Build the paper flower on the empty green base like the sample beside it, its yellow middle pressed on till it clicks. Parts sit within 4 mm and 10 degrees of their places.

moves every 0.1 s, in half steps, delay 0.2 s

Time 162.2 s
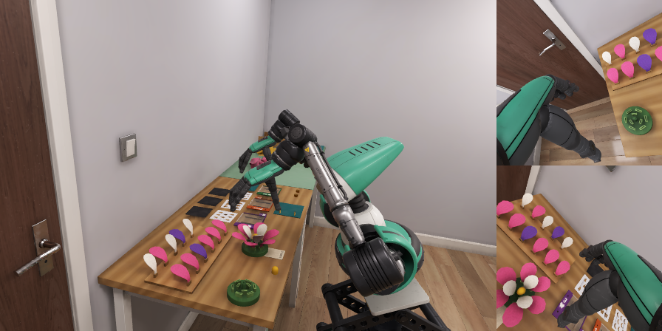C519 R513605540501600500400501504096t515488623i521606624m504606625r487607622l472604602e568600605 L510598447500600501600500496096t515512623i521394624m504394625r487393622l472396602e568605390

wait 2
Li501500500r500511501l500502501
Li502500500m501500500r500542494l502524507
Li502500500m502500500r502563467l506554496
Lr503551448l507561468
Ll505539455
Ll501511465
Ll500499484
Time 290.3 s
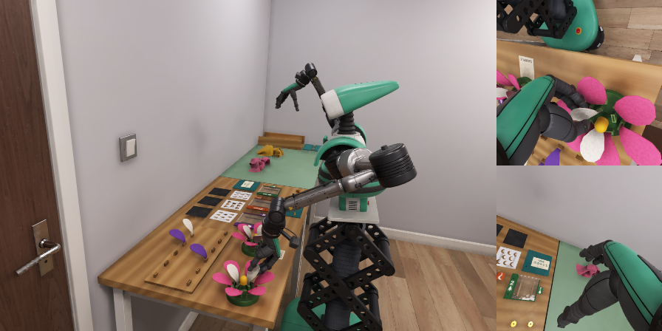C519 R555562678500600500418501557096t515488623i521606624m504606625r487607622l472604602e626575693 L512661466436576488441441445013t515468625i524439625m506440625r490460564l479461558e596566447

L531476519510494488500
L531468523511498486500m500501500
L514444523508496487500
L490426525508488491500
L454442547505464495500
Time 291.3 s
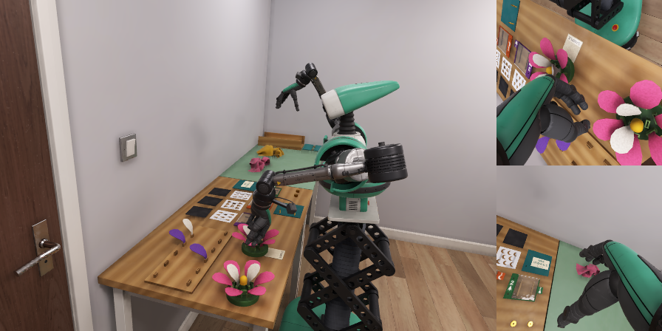C519 R555562678500600500418500557096t515488623i521606624m504606625r487607622l472604602e626575693 L506646484453585475463455419014t515468625i524439625m506438626r490460566l479461560e588566446

L398498596503420505500
L397498594503420505500
L397500594503420505500e368642583
L397498594503420505500e376608609
L396496596501422504500e385574627
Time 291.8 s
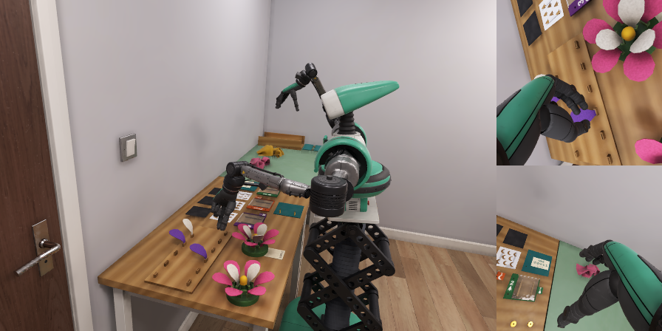C519 R555562677500600500418500557096t515488623i521606624m504606625r487607622l472604602e626575693 L481646507480586453523458412014t515468625i524439625m506438626r490460566l479461560e554594450

L399498594501422504500
L401500595499422506500
L401500591499422506500
L409500584499426506500
L421504570499434506500
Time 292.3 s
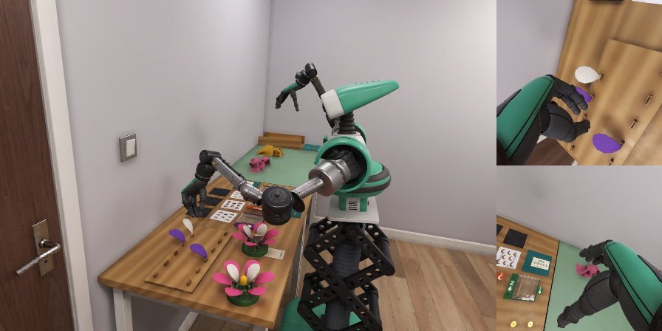C519 R555562678500600500418500557096t515488623i521606624m504606625r487607622l472604602e626575693 L457646530513587453575460447014t515468625i524439625m506438626r490460566l479461560e526612482

L447518548499458506500
L472530524499482506500
L489526506
hold
L500502500
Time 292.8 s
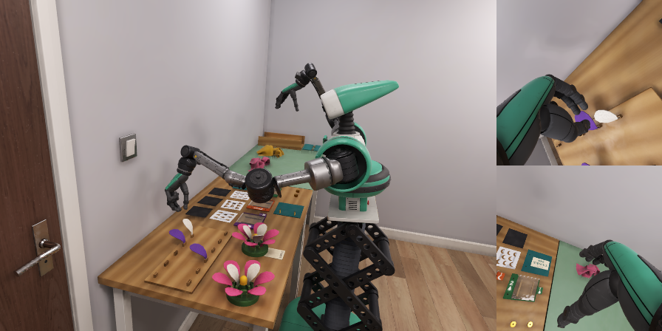C519 R555562678500600500418501557096t515488623i521606624m504606625r487607622l472604602e626575693 L441649546531588463592462486014t515468625i524439625m506438626r490460566l479461560e516609510

hold
L500504500t500502500i499498500m500498500
L502532500495502493500t500505500i499495500m500495500
L504560501492502485500
L512562500490500476500i500497500
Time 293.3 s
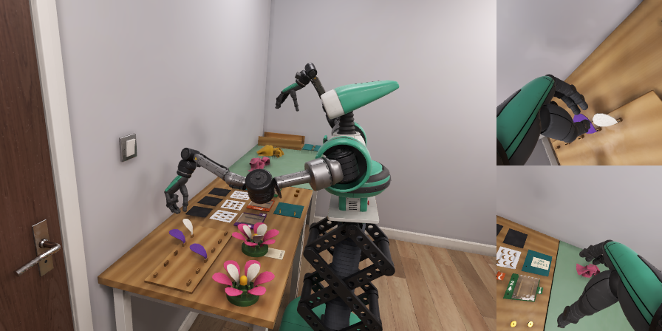C519 R555562678500600500418501557096t515488623i521606624m504606625r487607622l472604602e626575693 L440651546530588463592463486015t515468625i524438625m506438626r490460566l479461560e516609511

L521542495491500472500
L530522491493500479500
L533510487498500489500
L524504490
hold
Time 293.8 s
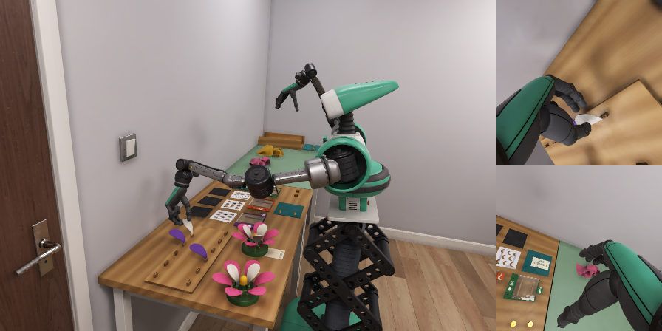C519 R555562678500600500418501557096t515488623i521606624m504606625r487607622l472604602e626575693 L445662545545578457583446489024t515473625i523434625m506433626r490460566l479461560e516609520

L502500500
hold
hold
Lt500495500i500502500m500503500
Lt500493500i500504500m500506500
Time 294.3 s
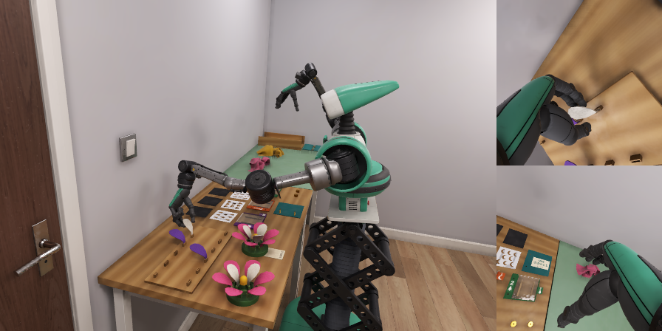C519 R555562678500600500418501557096t515488623i521606624m504606625r487607622l472604602e626575693 L448663544546578457583445489024t515473625i523434625m506433626r490460566l479461560e517612516

Li500504500
Lt500494500i500505500m500506500
Lt500495500i500505500m500506500
Lt500495500i500505500m500506500
Lt500495500i500505500m500506500
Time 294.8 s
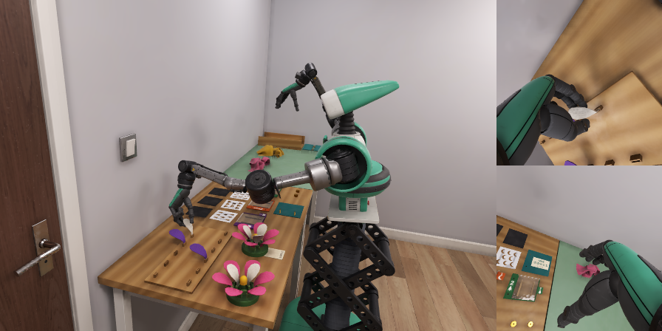C519 R555562678500600500418501557096t515488623i521606624m504606625r487607622l472604602e626575693 L448663544546578457583445489012t515466625i523438625m506440626r490460566l479461560e516612516

Lt500494500i500505500m500506500
Lt500498499i500505500m500501499
Li500505500
Lt500493498i500501499m500504498l500500499
Lt501489497i499502498m499507498r500500497l501500497
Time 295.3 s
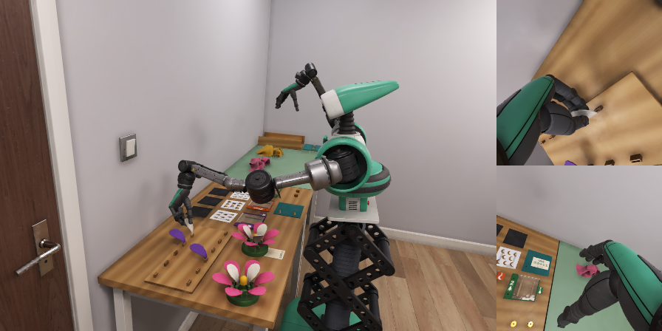C519 R555562678500600500418501557096t515488623i521606624m504606625r487607622l472604602e626575693 L448663544546578457583445489000t515461625i524446626m506446627r490460566l479461560e516612516

hold
Li499503499m499507497r500500497
L500496500r500500497l501500498
L500484500l500500498
L500466500r500500497l500500498
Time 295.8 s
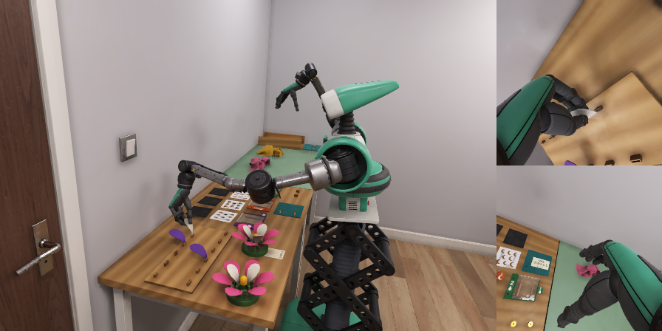C519 R555562678500600500418501557096t515488623i521606624m504606625r487607622l472604602e626575693 L448663544546578457583445489000t515459625i523447625m506446626r490460563l479461557e516612516

L500446500r500500497l500500498
L500428498
L502410490500498500500i499504498r500499497l500499498e493464483
L504404474506492501500e492464466
L511428435519470505500
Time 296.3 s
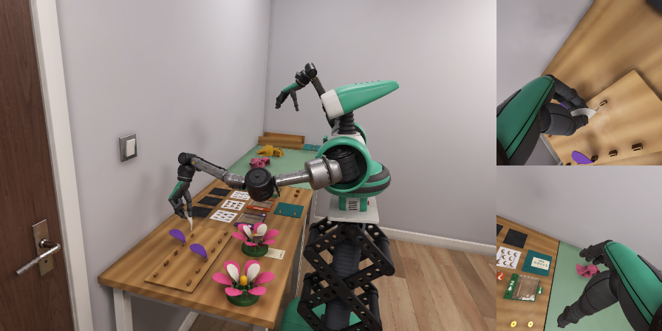C519 R555562678500600500418501557096t515488623i521606624m504606625r487607622l472604602e626575693 L448653544546578457583445489000t515459625i523446625m506447626r491460559l479461554e516609515

L518458395531448509500m500505498r499499499l500499499
L523482366536436514500
L526488358537434519500
L534492362537434522500t500491497m500505497r500499499l500499499
L542492371532436524500e601512357
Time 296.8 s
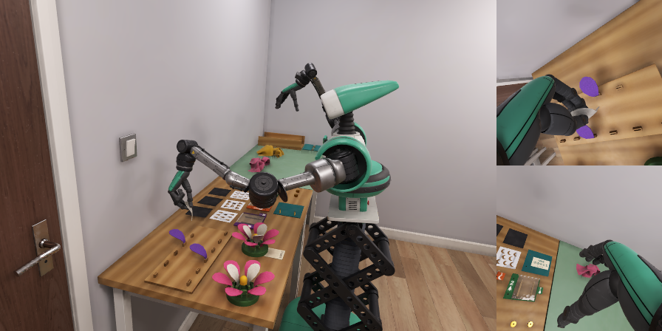C519 R555562678500600499418501557096t515488623i521606624m504606625r487607622l472604602e626575693 L451638526548587487588452505000t515459625i523446625m506447626r490458557l478459552e519609493

L544494394523446522500
L541496416515456517500e594464398
L539500427514462515500e593428408
L542500430511464508500e595384417
L550500433507464497500e578346444
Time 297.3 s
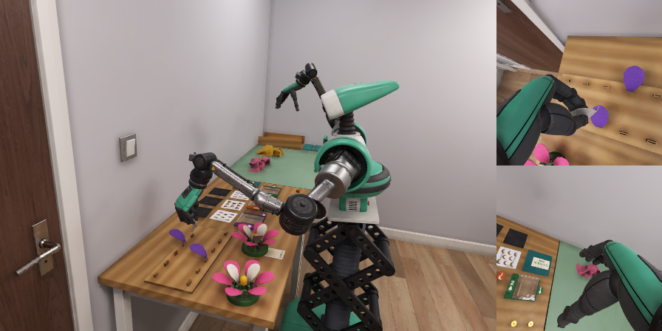C519 R555562677500600500418501557096t515488623i521606624m504606625r487607622l472604602e626575693 L460637498525592530585464540000t515459625i523446625m507447626r490458556l478458551e544610460

L552500432504460489500e563338474
L562502423503454484500e560358494
L580504410505448481500
L596504401509442481500
L606508398512440480500
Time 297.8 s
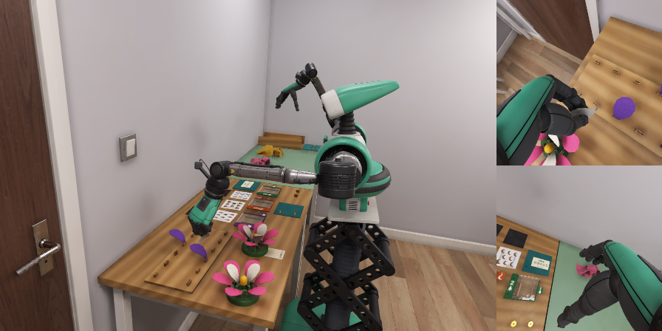C519 R555562678500600500418501557096t515488623i521606624m504606625r487607622l472604602e626575693 L473637481514590542565460564000t515459625i523446625m507447626r490458556l478458551e563575448

L610510403513442482500
L607512409513442482500
L593526420513448484500
L564552446508468489500
L536570470505486495500
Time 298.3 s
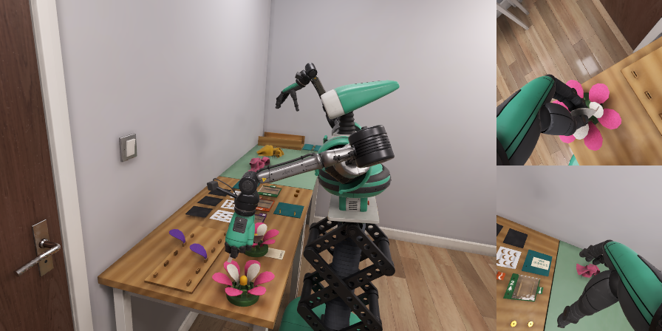C519 R555562677500600500418501557096t515488623i521606624m504606625r487607622l472604602e626575693 L499639457501583556518445581000t515459625i523446625m507447626r490458556l478458551e584555451

L514570488501496496500
L503552496
L500526500
hold
hold
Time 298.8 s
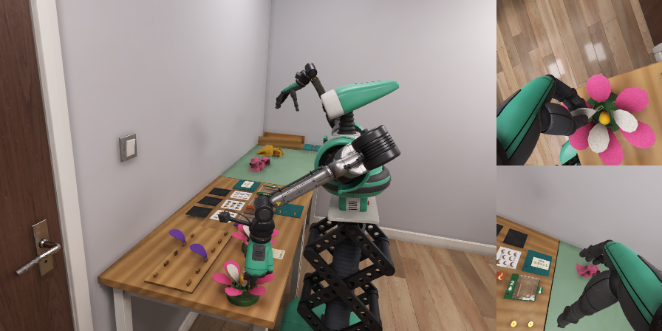C519 R555562677500600500418501557096t515488623i521606624m504606625r487607622l472604602e626575693 L508654450496580560502440580000t515459625i523446625m507447626r490458556l478458551e584557450

L500500500
L500502500500502502500
L499508504501510508500
L499512506500516512500
L501516506500518514500i500503499r500499500
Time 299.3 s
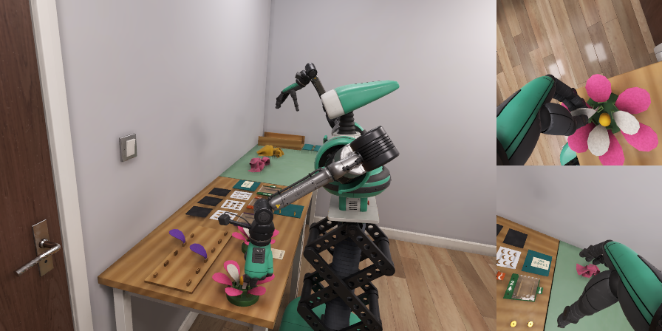C519 R555562678500600500418501557096t515488623i521606624m504606625r487607622l472604602e626575693 L508655450496580559503441581000t515459625i523446625m507447626r490458556l478458551e584557450

L503514507500514512500
L501512504499508508500
L502510502
L502506502
L504504503500500498500
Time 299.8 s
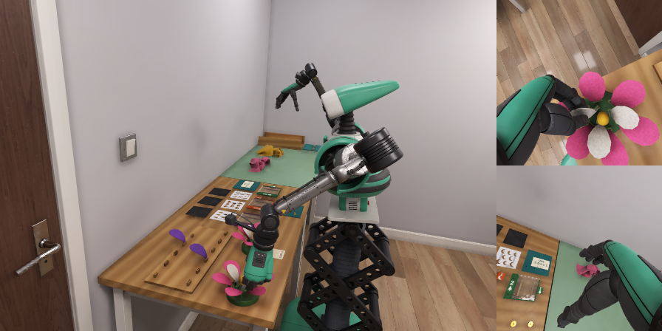C519 R555562678500600500418501557096t515488623i521606624m504606625r487607622l472604602e626575693 L508658451495580559519442579000t515459625i524446625m507447626r490457556l478458551e586558450

L504502501501500496500
L502502500502500490500
L490502498501500480500
L480506499503500468500
L472510497502500462500
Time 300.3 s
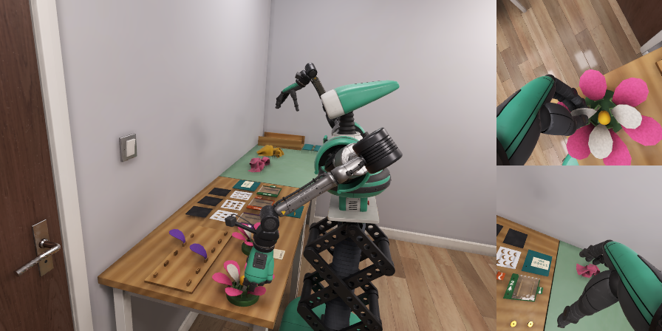C519 R555562678500600500418501557096t515488623i521606624m504606625r487607622l472604602e626575693 L509659451498580560517442579000t515459625i524446625m507447626r490457556l478458551e585558449

L474512498502500466500
L484508499501500480500
hold
hold
hold
